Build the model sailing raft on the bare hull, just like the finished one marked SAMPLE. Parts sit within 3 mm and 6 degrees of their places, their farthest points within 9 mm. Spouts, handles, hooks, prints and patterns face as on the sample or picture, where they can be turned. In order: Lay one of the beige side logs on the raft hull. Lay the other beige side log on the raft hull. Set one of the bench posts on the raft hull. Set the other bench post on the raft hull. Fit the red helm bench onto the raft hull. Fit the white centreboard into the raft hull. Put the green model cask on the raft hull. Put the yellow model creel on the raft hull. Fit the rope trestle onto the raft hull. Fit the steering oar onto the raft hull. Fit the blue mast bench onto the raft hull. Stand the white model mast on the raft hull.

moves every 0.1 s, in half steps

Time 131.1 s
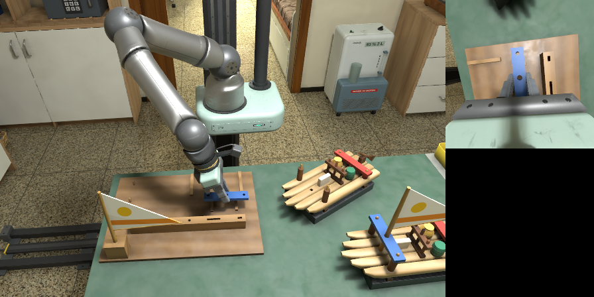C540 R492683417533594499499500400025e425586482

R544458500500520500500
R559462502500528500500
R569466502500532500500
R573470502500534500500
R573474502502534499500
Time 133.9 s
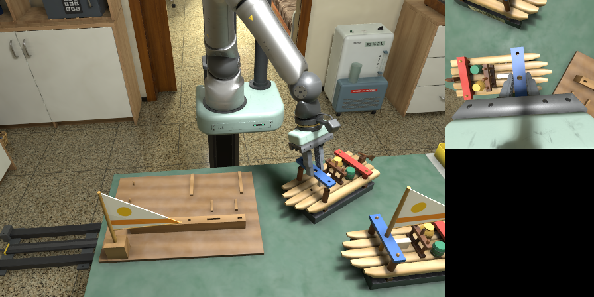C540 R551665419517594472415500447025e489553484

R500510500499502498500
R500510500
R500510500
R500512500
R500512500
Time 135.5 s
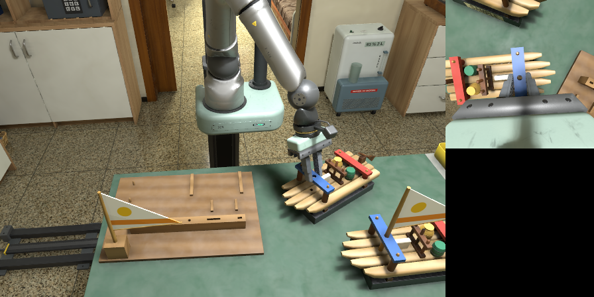C540 R551670419518594470415500447025e492554482

R501502502504500501511
R501500502
hold
hold
R500498500
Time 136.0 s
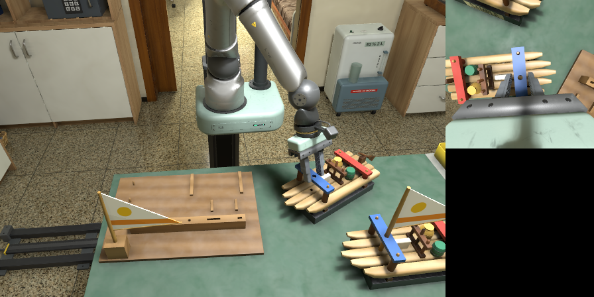C540 R551670420518594472415500447036e491554481

R500488500
R498478501
R496468499
R493460496500504500496
R475462490500514500500
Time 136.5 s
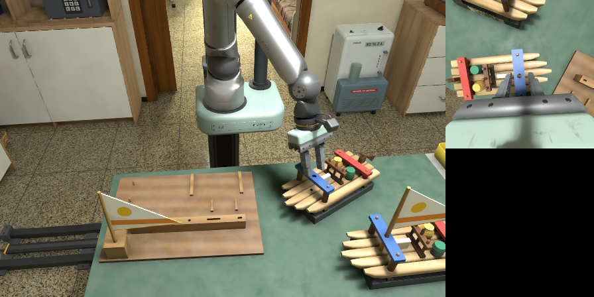C540 R550663419517594472414500448036e489552485

R454470484498522501500
R438476480498528501500
R429480476499534498500
R424482473499536498500
R424484473500536500500e491494519
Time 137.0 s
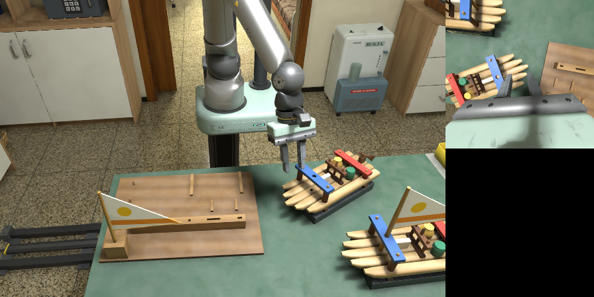C540 R533657414510594467403501474032e487548494

R425482475500538500500e490496517
R423484476498538501500e494496514
R425484475498536501500
R425482475500536500500
R423482476500538500500
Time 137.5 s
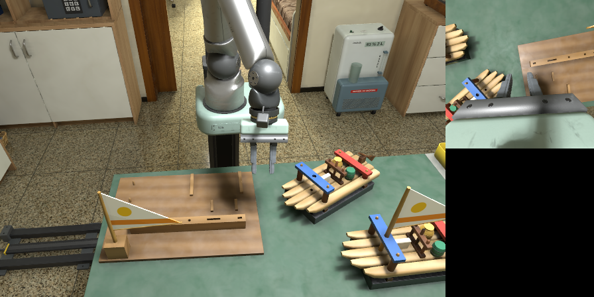C540 R512652407498594465400501509032e485547497

R423484476499536502500
R423484478499536502500
R423484478498538501500
R425484477498536501500
R425484477500536500500
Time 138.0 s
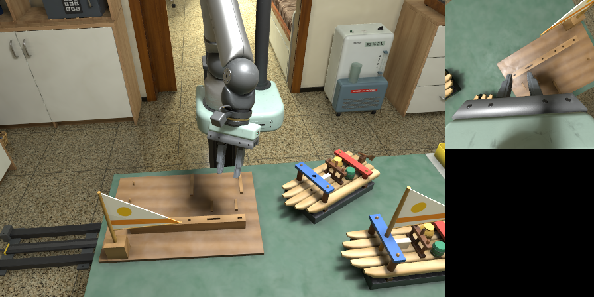C540 R493647401486593467409501540032e483547497

R425482477500536500500
R423482478499536502500
R423482478499538502500
R425484477500538500500
R425484477500536500500e478514475
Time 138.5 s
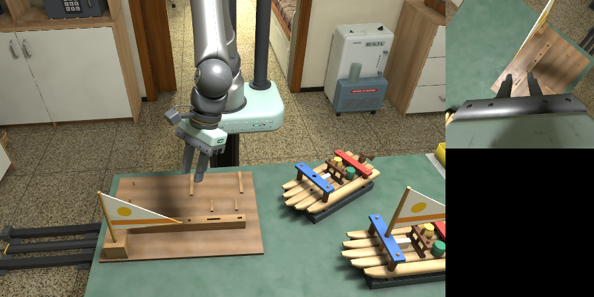C540 R469642395474593475431500572032e480550491

R426484479499536502500e478514475
R424482480499536502500
R426482479498536501500
R425484477498536501500
R425484477501536502500
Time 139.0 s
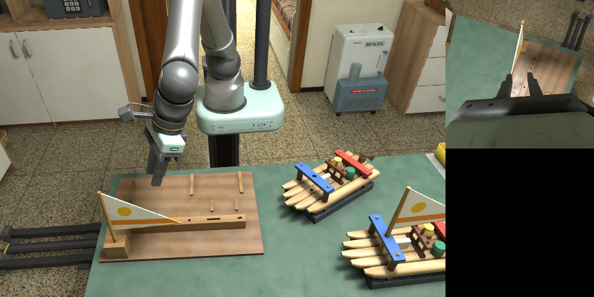C540 R448637389466593484460501592032e474554484

R426484479501536502500
R426484481501536502500
R428484481499536502500
R430488478499536502500
R439496482500530500500
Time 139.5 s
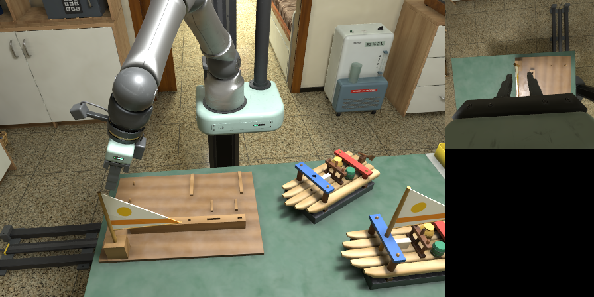C540 R428633383462592497494500600032e469563472

R451504487500524500500
R469510492501516502500
R484514496501508502500
R493510498
R498502499
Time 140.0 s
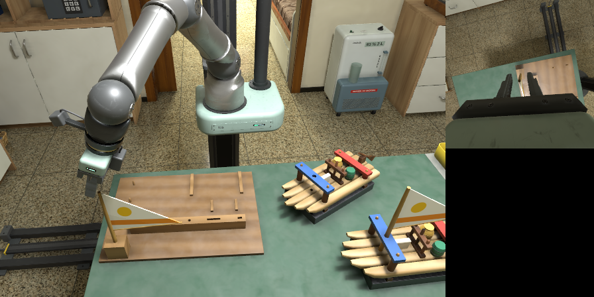C540 R420635381462592503508500600032e466570466

R500500500498500501500
hold
hold
hold
hold
R502508499
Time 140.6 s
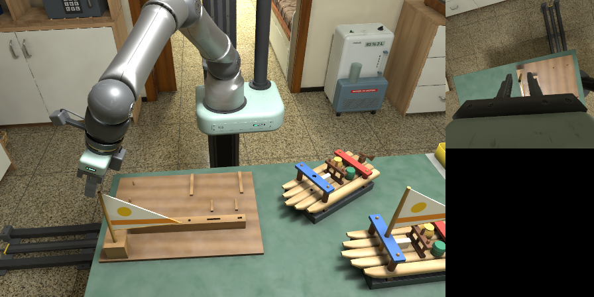C540 R420636381461592502508501600032e466569466

R503518497e493506496
R501534498
R500548500
R500556500
R500558500
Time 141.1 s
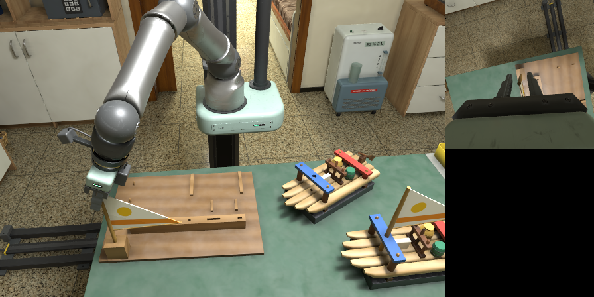C540 R421647381461592502508501600032e465571465

R500552500
R502542499
R502530499
R500520500
hold
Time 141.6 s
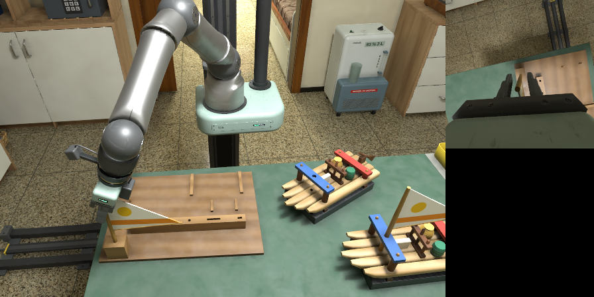C540 R421656381461592502508501600032e465574463

R500502500
R500500500500500500468
hold
hold
hold
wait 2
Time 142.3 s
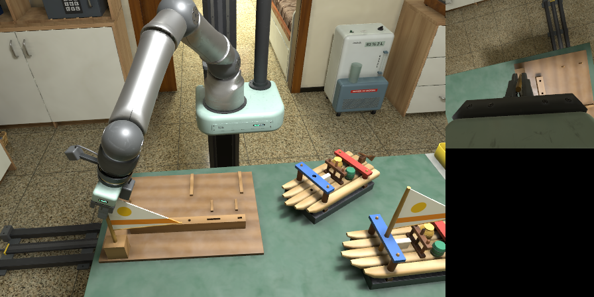C540 R421656381461592503508500600008e465574463

R500488500
R500474500
R500456500
R500444500
R500440500
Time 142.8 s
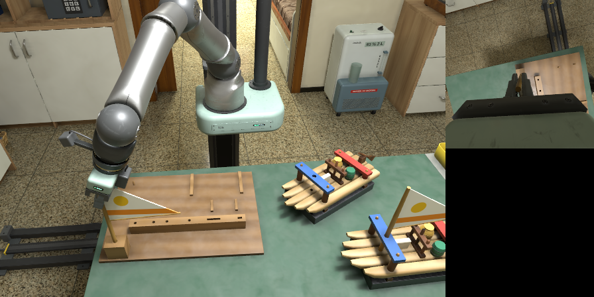C540 R421646381461592502508501600008e465572464

R502442501
R514452504e502486514
R530462510502498499500
R555468518502494499500
R579472524500490500500
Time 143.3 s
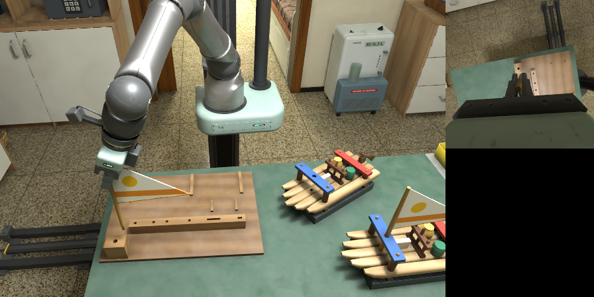C540 R430634384461592502504500600008e468566469

R593474530499488498500
R598478533501488498500
R600480532502488499500
R602482532500488500500
R602484532499488498500
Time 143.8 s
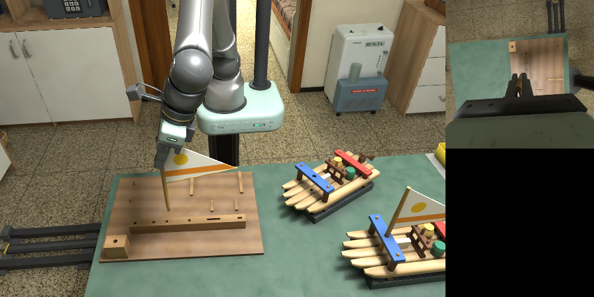C540 R458628392462592497492500600008e480555481

R600486532501488498500
R600490532502488499500e524480533
R603490534500488500500
R601490534499488498500
R603492534501488498500
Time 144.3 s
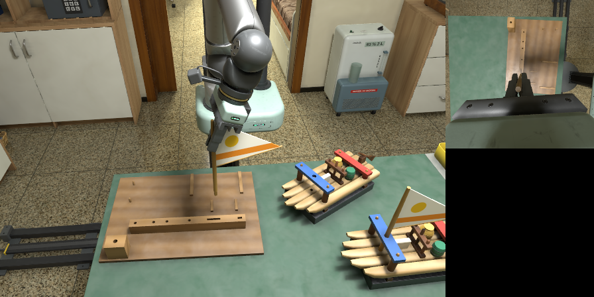C540 R486625402463593492481500598008e488549491

R602496532502488499500
R602496532502488499500
R602498532501488498500
R603500534499488498500
R603500534500488500500
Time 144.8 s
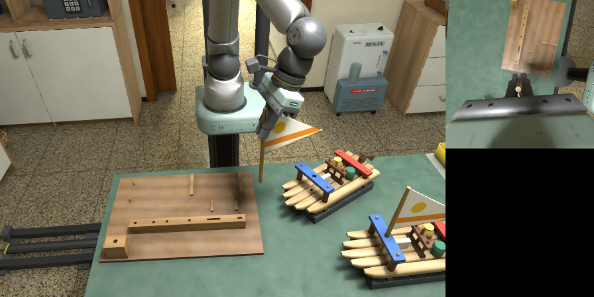C540 R514625411465593488469500595008e495547495

R603500534502488499500
R602504532501488498500
R598506533499488498500e520506490
R589504529500490500500
R575504523500492500500
